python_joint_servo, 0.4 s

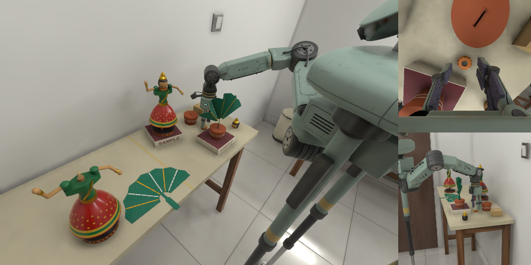R joints 42 122 -102 113 -63 69 18, 662 110 842, 0 0 -100, 71 -70 0, 53. Torso joints 602. Base. Camera -19 547 1377, 68 -41 -60, -44 -89 11
arm.servo_j([0.725, 2.126, -1.773, 1.976, -1.108, 1.200, 0.313])
arm.gripper.move(0.053)
torso.move(0.602)
base.move(0.000, 0.000, 0.000)

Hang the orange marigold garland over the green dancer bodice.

arm.servo_j([0.726, 2.012, -1.751, 1.985, -1.221, 1.246, 0.369])
arm.gripper.move(0.047)
